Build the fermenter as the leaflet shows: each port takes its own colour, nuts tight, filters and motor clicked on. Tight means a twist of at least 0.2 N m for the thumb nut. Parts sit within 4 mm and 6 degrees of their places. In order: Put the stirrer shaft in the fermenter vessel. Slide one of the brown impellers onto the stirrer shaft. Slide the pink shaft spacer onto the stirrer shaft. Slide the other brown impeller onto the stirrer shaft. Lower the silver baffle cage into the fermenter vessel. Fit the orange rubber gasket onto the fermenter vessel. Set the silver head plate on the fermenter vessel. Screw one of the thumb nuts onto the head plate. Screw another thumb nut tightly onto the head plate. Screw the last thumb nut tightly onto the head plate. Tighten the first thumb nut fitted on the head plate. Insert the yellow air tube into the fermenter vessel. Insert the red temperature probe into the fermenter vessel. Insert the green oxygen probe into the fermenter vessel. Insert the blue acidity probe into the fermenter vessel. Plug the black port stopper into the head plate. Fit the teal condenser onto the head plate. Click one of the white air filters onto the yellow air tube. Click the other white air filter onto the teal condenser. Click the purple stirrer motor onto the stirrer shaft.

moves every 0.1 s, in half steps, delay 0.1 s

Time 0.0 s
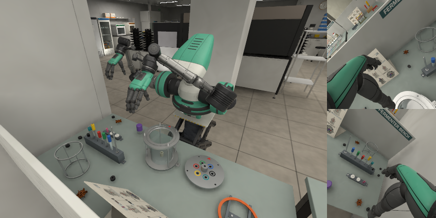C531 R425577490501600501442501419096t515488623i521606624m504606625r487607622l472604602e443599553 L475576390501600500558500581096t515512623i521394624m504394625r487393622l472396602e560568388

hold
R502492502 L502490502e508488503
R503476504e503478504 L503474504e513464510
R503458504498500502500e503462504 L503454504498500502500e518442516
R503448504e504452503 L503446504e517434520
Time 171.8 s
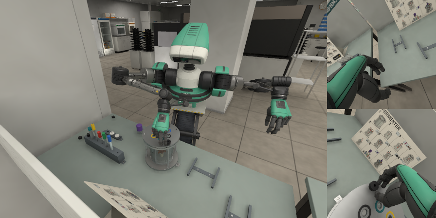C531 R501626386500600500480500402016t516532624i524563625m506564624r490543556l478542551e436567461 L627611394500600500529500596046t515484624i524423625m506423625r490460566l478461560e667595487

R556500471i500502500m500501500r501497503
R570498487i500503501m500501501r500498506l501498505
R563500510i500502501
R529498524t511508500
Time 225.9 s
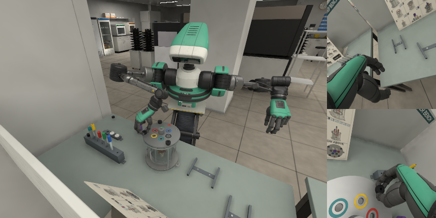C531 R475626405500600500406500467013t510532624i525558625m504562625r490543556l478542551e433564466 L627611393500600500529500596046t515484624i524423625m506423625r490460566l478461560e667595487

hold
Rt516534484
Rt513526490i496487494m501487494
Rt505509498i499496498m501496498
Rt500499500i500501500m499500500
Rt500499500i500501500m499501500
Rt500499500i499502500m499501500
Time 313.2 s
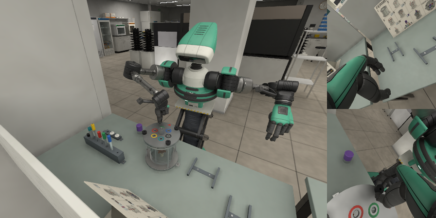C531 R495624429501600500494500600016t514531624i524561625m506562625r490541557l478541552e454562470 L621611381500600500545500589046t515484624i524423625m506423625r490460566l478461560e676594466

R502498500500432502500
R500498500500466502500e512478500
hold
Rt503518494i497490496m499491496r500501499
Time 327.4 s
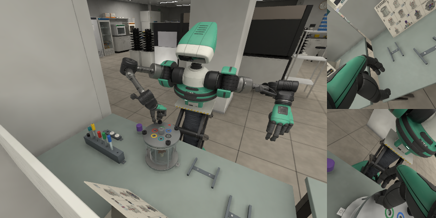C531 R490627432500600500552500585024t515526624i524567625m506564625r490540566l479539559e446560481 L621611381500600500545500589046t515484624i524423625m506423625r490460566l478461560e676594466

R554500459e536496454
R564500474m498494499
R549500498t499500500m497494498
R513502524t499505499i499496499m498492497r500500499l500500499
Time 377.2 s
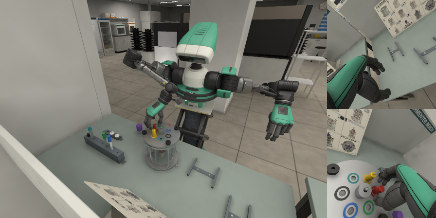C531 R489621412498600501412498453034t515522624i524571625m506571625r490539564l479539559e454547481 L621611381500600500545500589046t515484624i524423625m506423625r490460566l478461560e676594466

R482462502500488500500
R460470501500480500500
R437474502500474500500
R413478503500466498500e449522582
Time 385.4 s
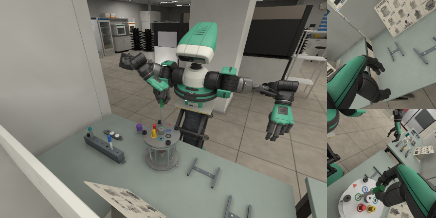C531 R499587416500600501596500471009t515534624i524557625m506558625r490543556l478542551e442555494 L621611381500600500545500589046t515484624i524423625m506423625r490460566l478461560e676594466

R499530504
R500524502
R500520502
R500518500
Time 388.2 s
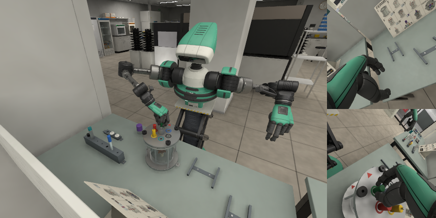C531 R498623418501600496596498471013t515532624i524559625m506560625r490543556l478542551e436568498 L621611381500600500545500589046t515484624i524423625m506423625r490460566l478461560e676594466

Rt500490500i500512500m500513500r500499502l500498504
Rt500492500m500510500r500498506l500499503
R500500500r500499504l501499505
Ri499501500m501500500r500497504l501499504
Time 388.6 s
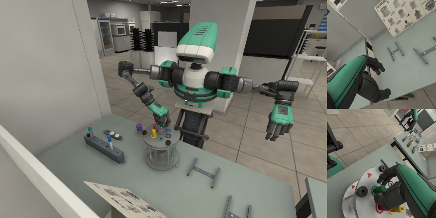C531 R498623418501600496596498471032t515523624i524570625m506571625r490541559l478540554e436568498 L621611381500600500545500589046t515484624i524423625m506423625r490460566l478461560e676594466

Rr500498503l501499504
R500496500r500499503l500500502
R502478500l500500502
R500460500
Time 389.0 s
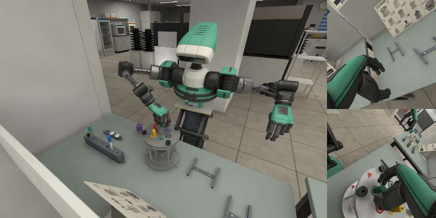C531 R498623418501600496596498471034t515522624i523571625m507571625r490539564l479539559e436568498 L621611381500600500545500589046t515484624i524423625m506423625r490460566l478461560e676594466

R494458499500504500500r500501501
R482466498500506500500r500501501
R460472495500510500500r500501501
R439476492502514498500e495496524
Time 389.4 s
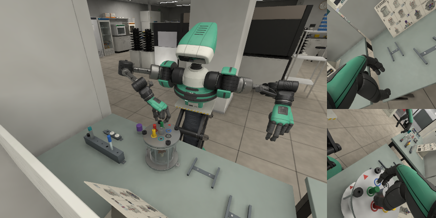C531 R497615418501600496595498469034t515522624i523571625m507571625r490540565l478539560e436567499 L621611381500600500545500589046t515484624i524423625m506423625r490460566l478461560e676594466

R417478487502518498500e495498524
R399480485502522500500e495500524
R389488483502524500500e495502520
R386494481502524500500
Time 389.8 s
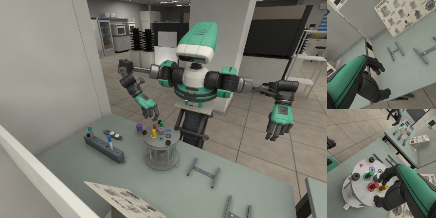C531 R480611415501600497590498457034t515522624i523571625m507571625r490540566l479539560e435566504 L621611381500600500545500589046t515484624i524423625m506423625r490460566l478461560e676594466

R386506481502524500500
R386516481504524503500
R387524481502522502500
R391530482502520502500e500510484
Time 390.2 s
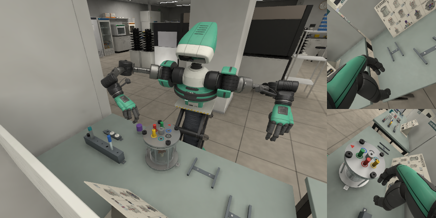C531 R456611411501600499581498442034t515522624i523571625m507571625r490540566l479539560e434569506 L621611381500600500545500589046t515484624i524423625m506423625r490460566l478461560e676594466

R395534484502518502500e503508480
R405534483500516502500e503510474
R425534486500514502500
R445532491500510502500
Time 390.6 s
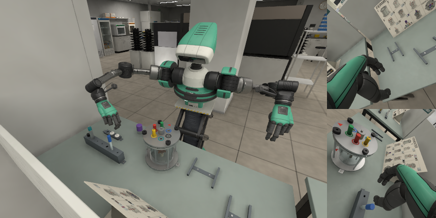C531 R434618407501600500573499431034t515522624i523571625m507571625r490540566l479539560e435571502 L621611381500600500545500589046t515484624i524423625m506423625r490460566l478461560e676594466

R468530496500506502500
R488526498
R498516498500502502500
hold
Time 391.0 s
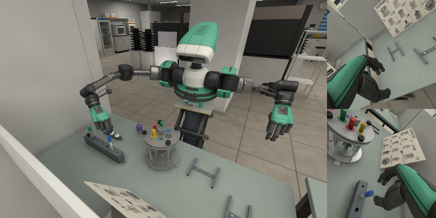C531 R426625406500600500569500427034t515522624i523571625m507571625r490540566l479539560e435574499 L621611381500600500545500589046t515484624i524423625m506423625r490460566l478461560e676594466

R500498500500500500500
hold
hold
R499514504
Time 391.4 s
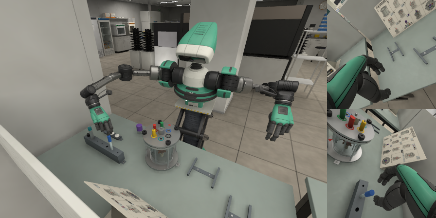C531 R426626406500600500568500427034t515522624i523571625m507571625r490540566l479539560e435574499 L621611381500600500545500589046t515484624i524423625m506423625r490460566l478461560e676594466

R499530508
R499540510
R499542508
R499538504
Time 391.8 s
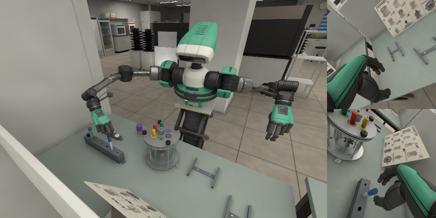C531 R425631407500600500568500427034t515522624i523571625m507571625r490540566l479539560e435576500 L621611381500600500545500589046t515484624i524423625m506423625r490460566l478461560e676594466

R500530500
R500516500
R500506500
hold
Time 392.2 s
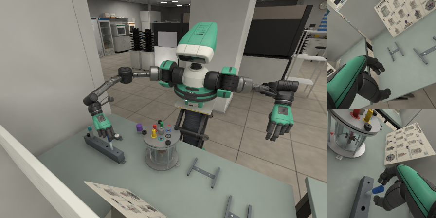C531 R425637408500600500568500427034t515522624i523571625m507571625r490540566l479539560e434579500 L621611381500600500545500589046t515484624i524423625m506423625r490460566l478461560e676594466

hold
Rt500502500i500498500m500497500
Rt500508500i500492500m500492500
Rt500511500i500489500m500488500
Rt500511500i500488500m500488500
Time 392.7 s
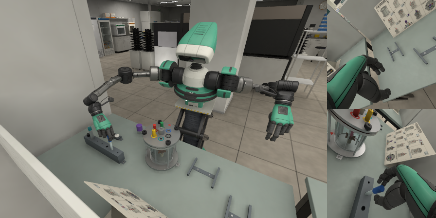C531 R425637408500600500568500427025t515526624i524566625m507566625r490540566l479539560e434579500 L621611381500600500545500589046t515484624i524423625m506423625r490460566l478461560e676594466

Rt500509500i500495500m500494500
Rt500499500i500499500m500499500
Rt501507497i499498498m499496497r500500499l500500499
Rt502514494i499493497m499491495r500500497l501500497
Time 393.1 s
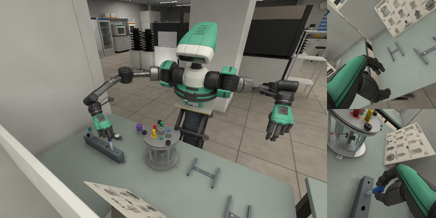C531 R425637408500600500569500427013t515531625i524559626m507560626r490540566l479539560e434579500 L621611381500600500545500589046t515484624i524423625m506423625r490460566l478461560e676594466

Rt502520493i499491497m499490495
Rt501512496i499495498m500493497r500500497l501501497
Rr500500497l501500497
Rt500511496
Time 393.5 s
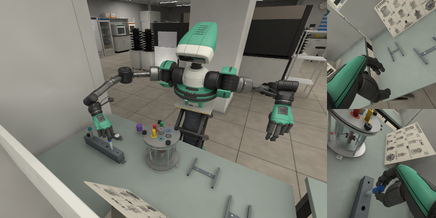C531 R425637408500600500569500427010t516534624i524558625m506559625r490540562l479540556e434579500 L621611381500600500545500589046t515484624i524423625m506423625r490460566l478461560e676594466

Rr500500497l500500498
hold
R500492500i499495499r500501497l500500498e500492498
R500484500e502486502
R502472500l500501498
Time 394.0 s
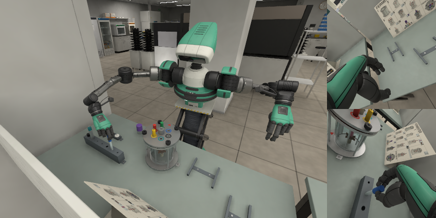C531 R425637408500600500568500427010t516533623i523558624m506559625r490540559l479540554e434578500 L621611381500600500545500589046t515484624i524423625m506423625r490460566l478461560e676594466

R502462502
R500452502t499512496r499501499
R502446500
R506444501500502500500r499501499l500501499
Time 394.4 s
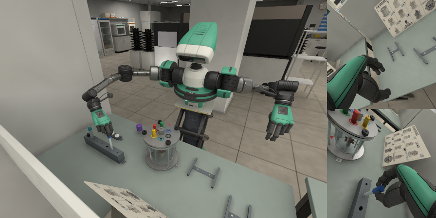C531 R425630408500600500569500427010t515533623i523558625m506559625r490541557l479540552e434576501 L621611381500600500545500589046t515484624i524423625m506423625r490460566l478461560e676594466

R514444500500504500500
R524446501502504500500
R534444500502506500500e502474516
R546440502500508500500e500472518
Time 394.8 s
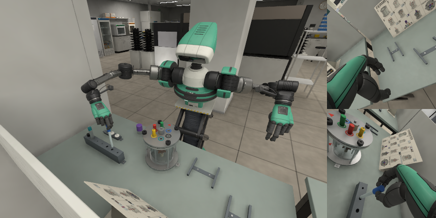C531 R428618408500600500567500426010t515533623i523558625m506559625r490542556l478541551e435572503 L621611381500600500545500589046t515484624i524423625m506423625r490460566l478461560e676594466

R558434502500508500500e503470521
R570426501500508498500e505468521
R580424503500510498500
R587422501500510500500r500501500
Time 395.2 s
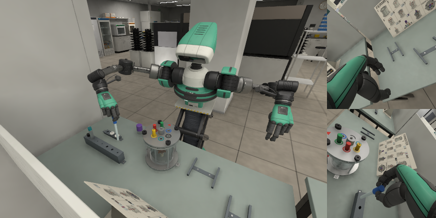C531 R440604408500600500562500422010t515533623i523558625m506559625r490542556l478541551e435565506 L621611381500600500545500589046t515484624i524423625m506423625r490460566l478461560e676594466

R593424502500512500500t500514495i499494497m499491496
R598430503500512498500t500516495i499493498
R602434503500514498500t500517494i499493497m499490495e516456498
R607442502500516500500t501518494i499492497m500489495
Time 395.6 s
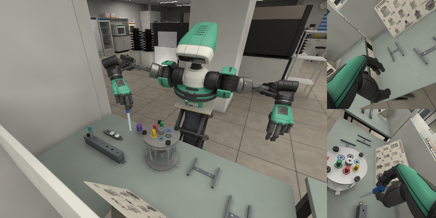C531 R459588409500600500555500417010t514534623i523558624m506559625r490543556l478541551e437559508 L621611381500600500545500589046t515484624i524423625m506423625r490460566l478461560e676594466

R609450502500516500500t500515495i499493498m500491496
R609466502498518498500t501517495m500490496
R609476502498520498500t501518494i498493498e528454488
R600490503500520498500m500489495e532452486
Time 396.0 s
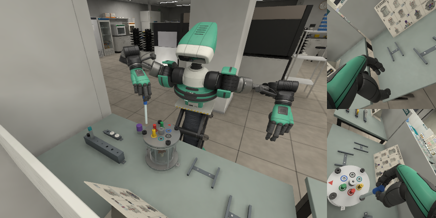C531 R482578409500600500545500411009t514534623i524557625m506559625r490543556l478541551e441550506 L621611381500600500545500589046t515484624i524423625m506423625r490460566l478461560e676594466

R592500504500520500500i498492497
R576512504500520500500t501515495i499493497m499489495
R558520502500516498500t501513496i499494498m499490496
R540528501500512498500t501516494i499493497m499489495
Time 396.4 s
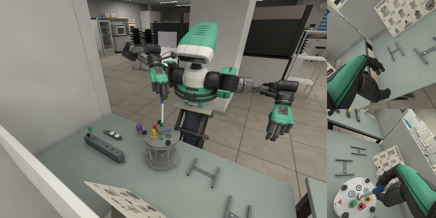C531 R502578410500600500531500405009t514534624i523557625m507559625r490543556l478541551e448541503 L621611381500600500545500589046t515484624i524423625m506423625r490460566l478461560e676594466

R526530501498510500500t500512496i499495498m500492496
R514528502
R506524503500504500500e502496500
R502518500t501512496e502496500
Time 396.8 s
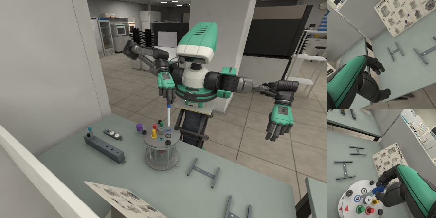C531 R508584410500600500524500403010t514533624i524557625m507559625r490543556l478541551e450539501 L621611381500600500545500589046t515484624i524423625m506423625r490460566l478461560e676594466

R500512500e500498500
R500508500
hold
hold
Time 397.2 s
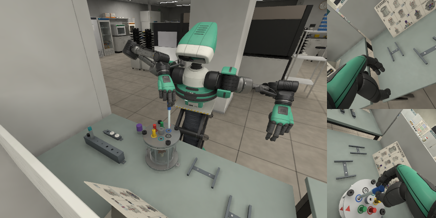C531 R508587410500600500523500403010t514533624i524557625m507559625r490543556l478541551e450538501 L621611381500600500545500589046t515484624i524423625m506423625r490460566l478461560e676594466

hold
R497512504
R495524505
R497526506
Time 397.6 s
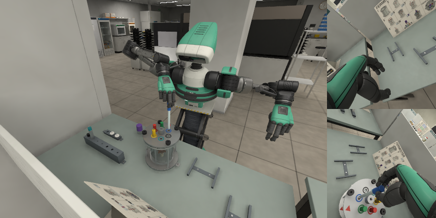C531 R508589410500600500523500403010t514533624i524557625m507559625r490543556l478541551e450538501 L621611381500600500545500589046t515484624i524423625m506423625r490460566l478461560e676594466

R498522502
R500520502
R500516500
R500510500
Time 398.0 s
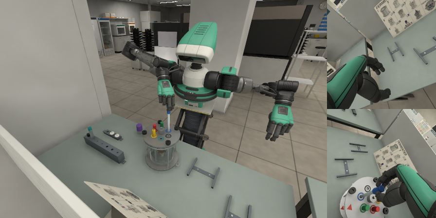C531 R508594411500600500523500403010t514533624i524557625m507559625r490543556l478541551e448540501 L621611381500600500545500589046t515484624i524423625m506423625r490460566l478461560e676594466

hold
hold
hold
R500502500
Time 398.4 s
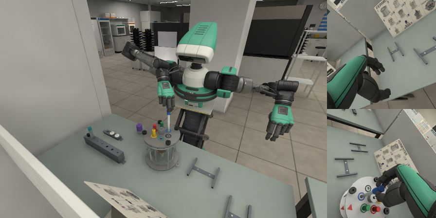C531 R508595411500600500523500403010t514533624i524557625m507559625r490543556l478541551e448540501 L621611381500600500545500589046t515484624i524423625m506423625r490460566l478461560e676594466

R502518502
R502538502e500502498
R502556502498500502500e501502496
R502566502496500501500e499506492
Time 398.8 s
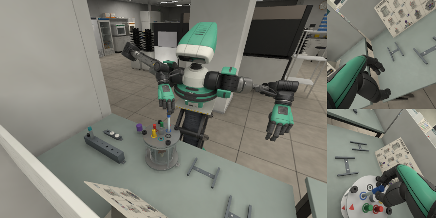C531 R508600411500600500523500403010t514533624i524557625m507559625r490543556l478541551e448541500 L621611381500600500545500589046t515484624i524423625m506423625r490460566l478461560e676594466

R501568504496500501500
R501566504
R501556504498500502500
R502546502
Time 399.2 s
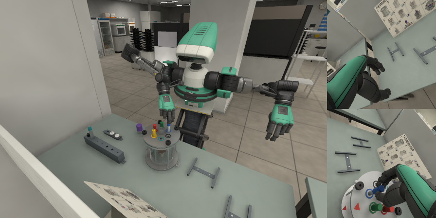C531 R508615412499600498523498403010t514533624i524557625m507559625r490543556l478541551e448543498 L621611381500600500545500589046t515484624i524423625m506423625r490460566l478461560e676594466

R502536500
R500528500e502504488
R500516502e503500494
R500506502
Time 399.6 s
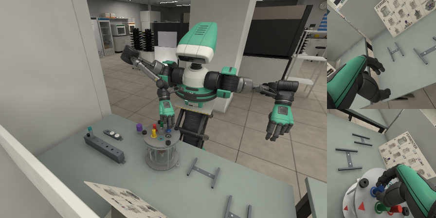C531 R508622412498600497523498403010t514533624i524557625m507559625r490543556l478541551e447545495 L621611381500600500545500589046t515484624i524423625m506423625r490460566l478461560e676594466

hold
Rt502514496m499491497
Rt502510497i499497499m499494497
Rt500503499i500499500m500498499
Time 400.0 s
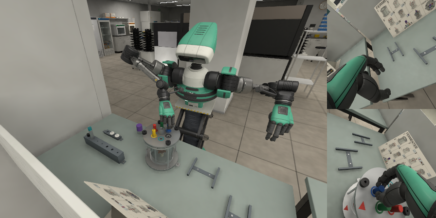C531 R508622412498600497522498403010t514533624i524557625m506559625r490543556l478541551e448544495 L621611381500600500545500589046t515484624i524423625m506423625r490460566l478461560e676594466

Rt500499500i500501500m501500500
Rt500499500i500501500m501501500
Rt500498500i500502500m500502500
Rt500498500i500503500m500503500
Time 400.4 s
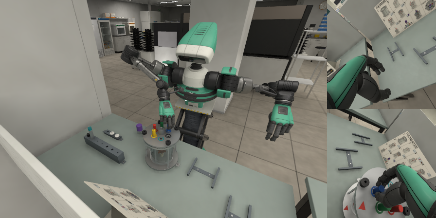C531 R508622412498600497523498403013t514531624i524559625m507560625r490543556l478541551e448545495 L621611381500600500545500589046t515484624i524423625m506423625r490460566l478461560e676594466

Rt500494500i500507500m500507500r500499501l500499501
Rt500492500i500511500m500510500r500499504l501498503
Rl501498505
Rt501496500r500499507
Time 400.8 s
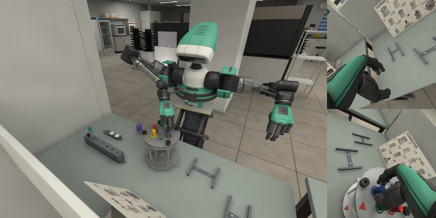C531 R508622412498600497523498403029t514525624i524567625m507569625r490542559l478540553e448545495 L621611381500600500545500589046t515484624i524423625m506423625r490460566l478461560e676594466

hold
Rr500499505l500500502
R500496500r500500502
R500478500r500500502l500500502
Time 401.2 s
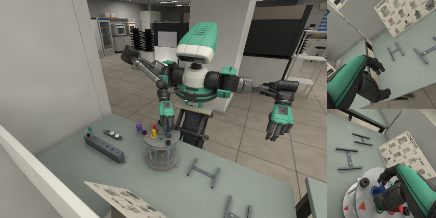C531 R508622412498600497523498403034t515522624i524571625m507572625r490540565l478539557e448545495 L621611381500600500545500589046t515484624i524423625m506423625r490460566l478461560e676594466

R498460500
R492458503500502500500l501500502
R479466505500504500500
R455474508500508500500
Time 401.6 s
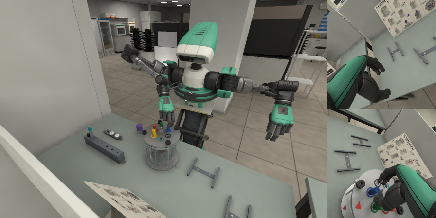C531 R507615412498600497522497402034t515522624i524571625m507572625r490541566l479539559e447543498 L621611381500600500545500589046t515484624i524423625m506423625r490460566l478461560e676594466

R430476511500512500500e467530550
R407478518500516500500
R392480522500518500500e460554573
R384484523498518500500e466562574
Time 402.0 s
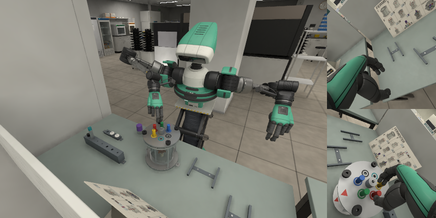C531 R491610415498600497512497401034t515522624i524571625m507572625r490541566l479539559e441549508 L621611381500600500545500589046t515484624i524423625m506423625r490460566l478461560e676594466

R380488523500516500500
R380494523500516502500
R382496521500516502500
R380500521500518500500
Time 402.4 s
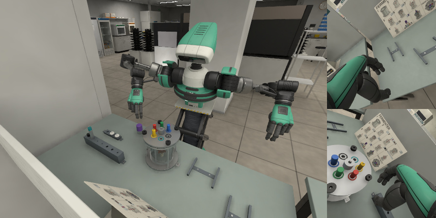C531 R466608420498600496500496400034t515522624i524571625m507572625r490541566l479539559e435561524 L621611381500600500545500589046t515484624i524423625m506423625r490460566l478461560e676594466

R380504523500518500500
R380508523500518502500
R380510523500518502500
R382514521498520500500
